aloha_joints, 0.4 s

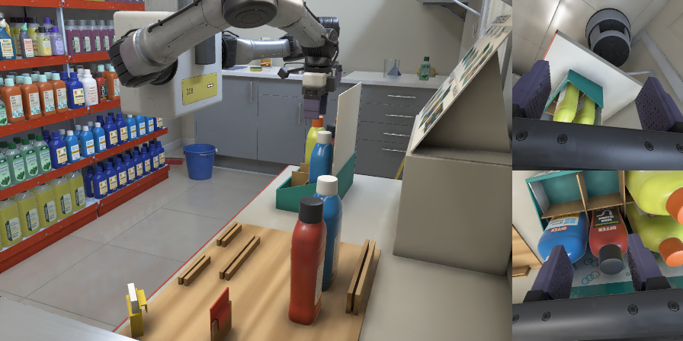R joints 115 19 -112 110 109 -71 84, 440 -22 237, 0 0 -100, 2 100 0, 60. L joints 86 71 -70 131 100 -103 -4, 370 320 268, 0 0 -100, 91 42 0, 94. Torso joints 364. Camera 716 -1134 461, -35 88 -32, 93 37 2
[1.505, 1.247, -1.225, 2.288, 1.745, -1.797, -0.077, 1.00, 2.014, 0.326, -1.946, 1.917, 1.909, -1.235, 1.472, 0.64, 0.364]

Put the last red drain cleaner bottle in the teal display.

[1.506, 1.247, -1.225, 2.288, 1.745, -1.798, -0.076, 1.00, 2.044, 0.612, -2.018, 2.005, 1.865, -1.273, 1.271, 0.64, 0.364]
